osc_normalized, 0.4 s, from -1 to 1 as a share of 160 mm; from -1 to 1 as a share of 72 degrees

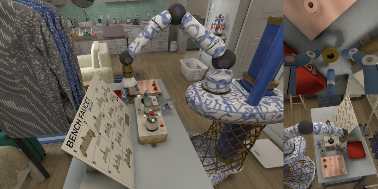R 568 18 37, 0 0 -100, -48 88 0, 51, tips 0 -34 146, 29 17 146, -28 17 146. Base. Camera 446 729 536, 6 -83 -56, -100 -4 -4

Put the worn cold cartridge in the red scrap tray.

[-0.141, 0.099, 0.456, 0.002, 0.003, -0.227, 0.78, 0.000, 0.070, -0.016, -0.080, -0.043, -0.022, 0.075, -0.043, -0.022, 0.000, 0.000, 0.000]
